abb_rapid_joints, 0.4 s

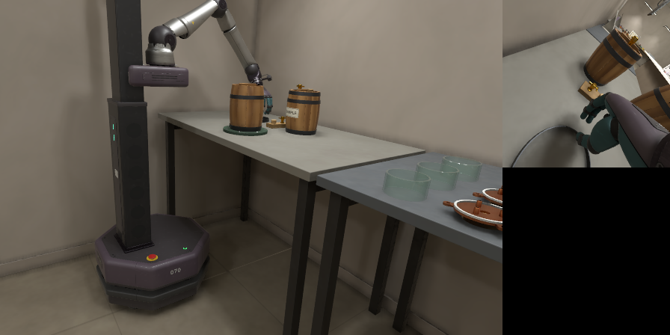R joints -12 59 -10 84 142 -49 -55, 587 -66 859, 0 0 -100, 0 -100 0, 24, tips 15 27 124, 23 67 125, 6 66 125, -10 40 66, -21 39 60. Torso joints 748. Base. Camera -486 -1409 1073, 57 76 -29, 81 -58 6
MoveAbsJ [-12.0,59.1,-10.1,83.9,141.5,-49.0,-54.8], vmax, fine, tool0;
g_MoveTo 24.3;
Set_thumb [15.0,27.1,124.5];
Set_index [23.3,66.7,125.2];
Set_middle [6.3,66.2,125.2];
Set_ring [-9.9,40.2,65.9];
Set_little [-21.5,39.3,59.6];
Set_torso [747.9];
Set_base [0.0,0.0,0.0];

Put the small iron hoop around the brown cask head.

MoveAbsJ [-11.9,60.4,-10.0,83.4,141.1,-48.0,-54.0], vmax, fine, tool0;
g_MoveTo 24.5;
Set_thumb [15.1,27.1,124.5];
Set_middle [6.3,66.1,125.2];
Set_ring [-9.9,40.2,66.0];
Set_little [-21.3,39.4,59.6];
Set_base [-0.1,-0.2,0.0];
